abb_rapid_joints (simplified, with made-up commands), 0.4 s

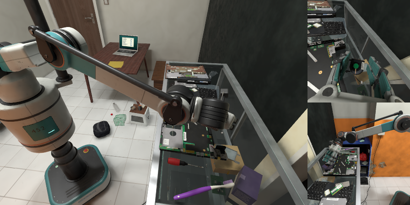R joints -31 76 108 48 74 104, 747 643 1027, -13 75 -65, 98 17 0, 60. Torso joints 206. Camera 910 151 1462, -62 48 -63, 61 79 0
MoveAbsJ [-31.2,76.4,107.7,47.7,73.7,103.8], v10, fine, tool0;
g_MoveTo 60.3;
Set_torso [206.1];

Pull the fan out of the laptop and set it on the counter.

MoveAbsJ [-31.2,73.9,106.4,47.7,73.6,103.8], v80, fine, tool0;
